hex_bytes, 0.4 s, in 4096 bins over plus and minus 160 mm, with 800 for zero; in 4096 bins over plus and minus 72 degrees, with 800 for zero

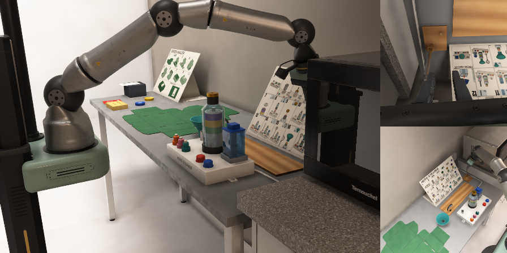R 355 281 1126, 28 95 15, -48 0 88, 30. Base. Camera 491, -1 28 96, 100 4 0

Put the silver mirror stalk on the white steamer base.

77561787281F78385FBB4800800800
